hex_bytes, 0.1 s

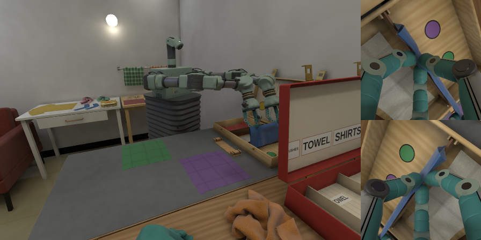R 394 346 825, 16 88 -45, -31 47 82, 6, tips 0 -7 146, 10 7 147, -11 8 147. L 545 346 883, 17 88 -45, 31 -48 -82, 5, tips 0 6 145, 10 -7 147, -11 -7 147. Base. Camera 484, -1 34 94, 100 3 0

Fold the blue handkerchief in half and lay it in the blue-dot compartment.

80185F80D7C77FA801FFF8008008008008008008008008008057A08118328017FBFDF800800800800800800800800800800800800
